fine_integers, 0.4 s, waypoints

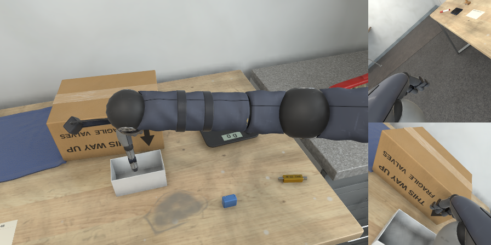R 628 -601 123, 0 0 -100, 0 -100 0, 96, tips 15 -12 123, 21 106 124, 4 106 125, -13 107 122, -28 104 102. L 436 -65 281, 0 0 -100, -100 0 0, 96, tips 15 12 123, 21 -106 124, 4 -106 125, -13 -107 122, -28 -104 102. Camera 590 -92 619, -14 -75 -65, -97 23 -5
62844,-60076,12296,-31393,-59,-41,9600,1495,-1208,12305,2109,10568,12423,397,10634,12532,-1252,10670,12162,-2814,10437,10222,43643,-6493,28125,-22210,22217,6,9600,1501,1196,12309,2112,-10564,12424,397,-10617,12530,-1257,-10692,12153,-2816,-10435,10223

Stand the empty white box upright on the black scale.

62600,-59910,5253,-31398,77,-44,9600,1492,-1200,12307,2112,10562,12425,393,10631,12533,-1256,10666,12164,-2816,10434,10224,43640,-6462,28133,-22214,22215,4,9600,1501,1196,12309,2112,-10564,12424,397,-10617,12530,-1257,-10692,12154,-2816,-10435,10223
